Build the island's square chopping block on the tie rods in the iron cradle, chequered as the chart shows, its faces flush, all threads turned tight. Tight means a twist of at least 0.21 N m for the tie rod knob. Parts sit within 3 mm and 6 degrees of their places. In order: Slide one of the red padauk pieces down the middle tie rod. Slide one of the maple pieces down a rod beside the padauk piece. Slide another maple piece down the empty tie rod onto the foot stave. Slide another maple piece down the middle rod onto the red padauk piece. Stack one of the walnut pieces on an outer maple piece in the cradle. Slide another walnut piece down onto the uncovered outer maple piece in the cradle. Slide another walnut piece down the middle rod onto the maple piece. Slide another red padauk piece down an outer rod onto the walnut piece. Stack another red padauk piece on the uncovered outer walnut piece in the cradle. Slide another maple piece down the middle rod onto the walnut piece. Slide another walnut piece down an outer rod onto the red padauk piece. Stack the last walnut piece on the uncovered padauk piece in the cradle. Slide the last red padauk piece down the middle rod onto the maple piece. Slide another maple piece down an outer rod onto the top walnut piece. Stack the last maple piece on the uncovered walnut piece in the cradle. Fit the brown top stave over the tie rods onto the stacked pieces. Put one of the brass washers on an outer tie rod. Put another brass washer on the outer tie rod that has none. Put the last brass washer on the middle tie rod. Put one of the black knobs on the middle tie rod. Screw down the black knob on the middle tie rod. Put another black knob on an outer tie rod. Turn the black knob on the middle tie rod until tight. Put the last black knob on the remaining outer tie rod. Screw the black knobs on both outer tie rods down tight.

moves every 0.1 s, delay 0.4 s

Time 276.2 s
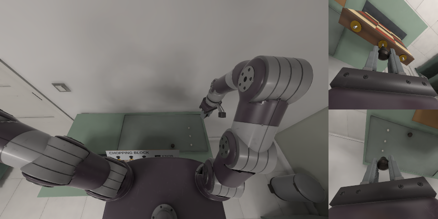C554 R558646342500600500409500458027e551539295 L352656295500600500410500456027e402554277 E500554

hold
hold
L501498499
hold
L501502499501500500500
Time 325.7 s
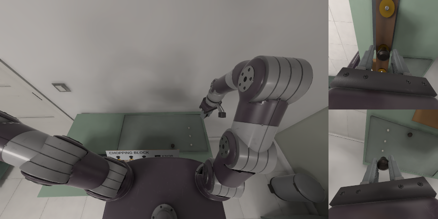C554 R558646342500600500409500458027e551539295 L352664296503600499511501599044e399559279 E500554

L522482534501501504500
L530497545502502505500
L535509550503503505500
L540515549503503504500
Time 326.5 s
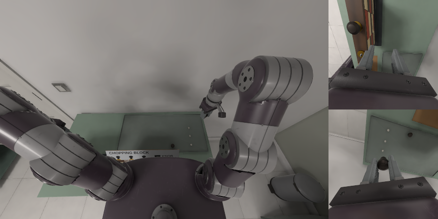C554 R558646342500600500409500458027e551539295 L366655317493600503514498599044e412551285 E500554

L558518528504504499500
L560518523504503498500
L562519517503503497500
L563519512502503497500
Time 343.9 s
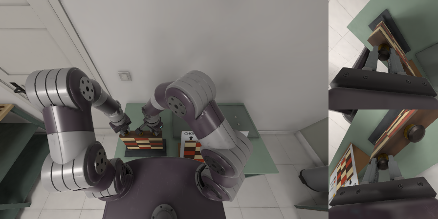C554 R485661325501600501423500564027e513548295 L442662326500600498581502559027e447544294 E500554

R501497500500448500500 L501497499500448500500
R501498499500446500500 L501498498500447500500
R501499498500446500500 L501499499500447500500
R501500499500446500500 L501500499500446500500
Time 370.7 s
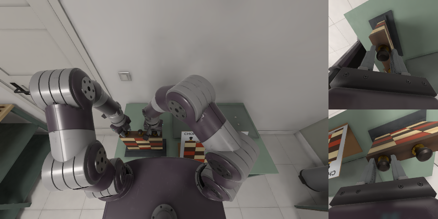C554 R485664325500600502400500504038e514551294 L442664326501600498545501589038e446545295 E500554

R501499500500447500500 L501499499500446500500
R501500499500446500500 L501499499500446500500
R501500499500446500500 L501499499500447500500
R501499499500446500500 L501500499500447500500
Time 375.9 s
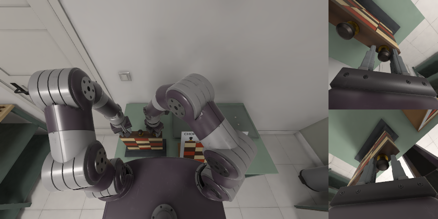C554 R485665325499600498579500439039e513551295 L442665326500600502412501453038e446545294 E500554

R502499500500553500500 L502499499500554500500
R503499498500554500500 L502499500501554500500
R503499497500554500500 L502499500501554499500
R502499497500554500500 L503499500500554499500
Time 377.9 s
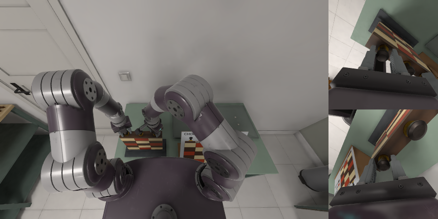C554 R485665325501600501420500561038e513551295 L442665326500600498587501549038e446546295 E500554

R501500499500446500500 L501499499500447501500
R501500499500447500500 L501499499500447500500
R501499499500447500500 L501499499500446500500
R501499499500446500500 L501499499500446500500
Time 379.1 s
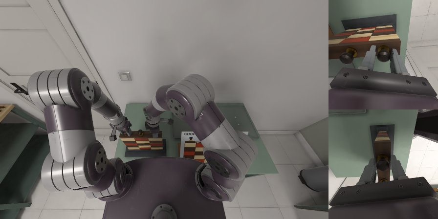C554 R485665325499600499523499403038e514551295 L442665326502600502402501518038e446545295 E500554

hold
hold
R501499498500523500462 L501499499500523500462
R501499499500546500500 L501499499500546500500
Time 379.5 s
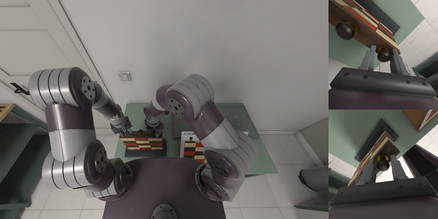C554 R485665325499600498579500439038e514552295 L442665326500600502412501453038e446545295 E500554

R501500499500553500500 L501499499500553499500
R503500499500554500500 L502499499500554500500
R503500499500554500500 L502499499500554500500
R503500498500554500500 L502499499500555500500
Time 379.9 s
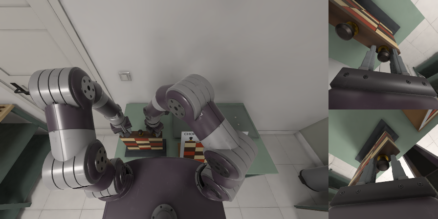C554 R485665325499600499571500429031e514551295 L442665326500600502407501464028e446545295 E500554

R503500498500554500500 L502499499501555500500
R503500498500554500500 L501499499501555500500
R503500497500554500500 L500499498500555500500
R503499497500554500500 L500499499500555500500
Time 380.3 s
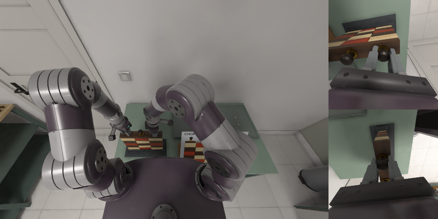C554 R485665325499600500497500400027e514551295 L443665326502600501410502543028e446545295 E500554

R502499497500554500500 L500498500501555500500
R502499497499554500500 L500498501501555500500
R502499497499554500500 L500498501501554500500
R501499496500555500500 L500499501501555499500
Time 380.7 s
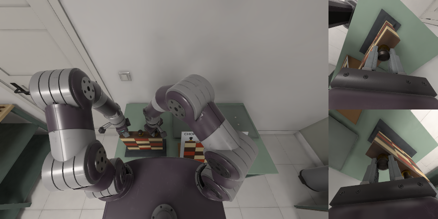C554 R485665325499600501425500434027e513551294 L442665325503600499470502595029e446546295 E500554

R501499497500555500500 L501499500501555499500
R501499499500551501500 L501499499501551500500
R502500500500532501500 L502499499500531500500
L502499499500511500500
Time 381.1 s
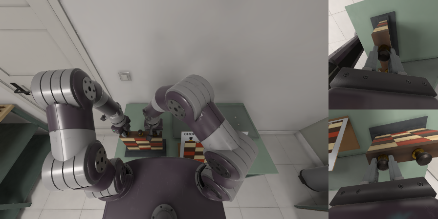C554 R485665325500600501400500510028e513551294 L442665325501600497549502587028e446546295 E500554

L502499499
hold
R502499498500501500517 L502499499500501500517
hold
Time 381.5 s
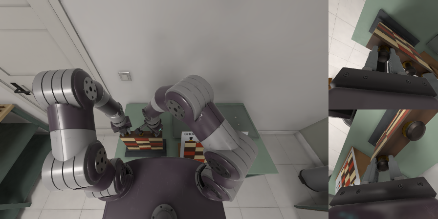C554 R485665325501600501428500570028e513551295 L442665326499600497593502537028e447546296 E500554

hold
hold
hold
hold
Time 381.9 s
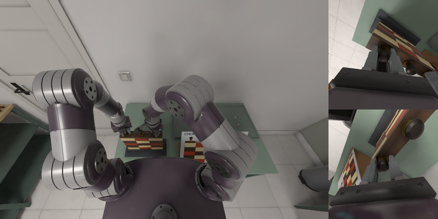C554 R485665325501600501430500571044e513551295 L442665326499600497594502535044e447546296 E500554

hold
R501482499 L501481499
R504466500500498500500 L498465499500497500500
R519465498500487500500 L485465498500486500500
R534471498500475500540 L469472498500475500540
R540474500500469499540 L461475499500470500540
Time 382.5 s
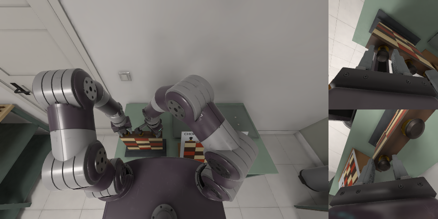C554 R485665325501600501430500571044e513551294 L442665326499600497594502535044e447546296 E500554

R540476501500469499540 L461476500499469501539
R533481500500475499511 L468480500499475501500
R525486500500482499500 L477485499499482501500
R514492499500491499500 L488492498499490501500
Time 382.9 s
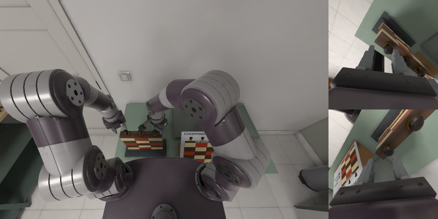C554 R492651325500600501417499556052e523543288 L435652326501600498585501552055e445539286 E500554

R505497499500497499500
hold
hold
hold
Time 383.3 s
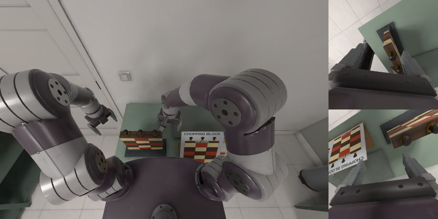C554 R506643325499600502402499522094e533538281 L421643326502600498560501580094e441538282 E500554

hold
hold
hold
hold
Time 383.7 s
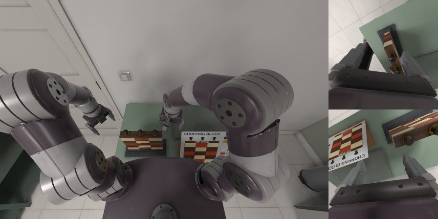C554 R507642325500600502402500519094e534537281 L420643326501600497558501582094e441537282 E500554

hold
hold
hold
hold
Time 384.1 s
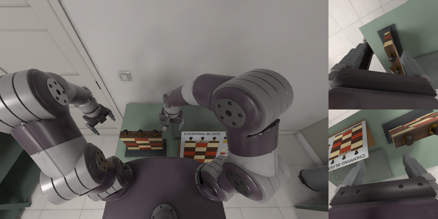C554 R507642325500600501402500519094e533537281 L420643326501600497558502582094e441537282 E500554

hold
hold
hold
hold
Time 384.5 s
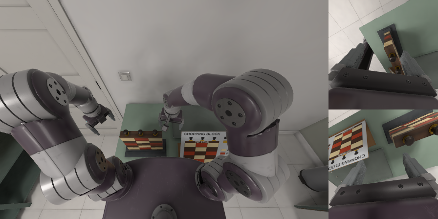C554 R507642325500600501402500519094e534537281 L420643326501600497558502582094e441537282 E500554

done
